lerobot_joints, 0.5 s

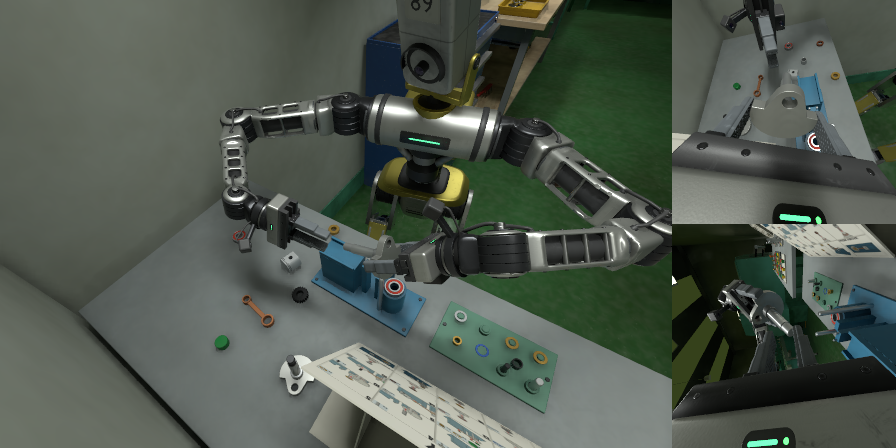R joints 84 68 -89 105 -12 51 -4, 432 -132 258, 5 99 -16, 12 -17 -98, 26. L joints 92 40 -79 96 -49 61 -72, 440 4 275, -11 -81 -58, -86 37 -35, 81. Torso joints 348. Base. Camera 786 74 764, -60 -29 -75, -38 92 -5
{"right_j1.pos": 84.4, "right_j2.pos": 68.4, "right_j3.pos": -88.5, "right_j4.pos": 104.7, "right_j5.pos": -12.5, "right_j6.pos": 50.9, "right_j7.pos": -3.8, "right_grip.pos": 23, "left_j1.pos": 92.4, "left_j2.pos": 39.5, "left_j3.pos": -79.4, "left_j4.pos": 95.9, "left_j5.pos": -49.2, "left_j6.pos": 61.0, "left_j7.pos": -72.4, "left_grip.pos": 74, "t1.pos": 348.0, "forward.pos": 0.0, "left.pos": 0.0, "turn_left.pos": 0.0}

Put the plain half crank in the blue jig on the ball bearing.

{"right_j1.pos": 90.6, "right_j2.pos": 65.0, "right_j3.pos": -93.5, "right_j4.pos": 97.0, "right_j5.pos": -29.6, "right_j6.pos": 59.1, "right_j7.pos": -6.9, "right_grip.pos": 23, "left_j1.pos": 105.4, "left_j2.pos": 33.7, "left_j3.pos": -87.1, "left_j4.pos": 96.6, "left_j5.pos": -57.0, "left_j6.pos": 71.4, "left_j7.pos": -54.1, "left_grip.pos": 65, "t1.pos": 350.2, "forward.pos": -0.2, "left.pos": 0.0, "turn_left.pos": 0.0}
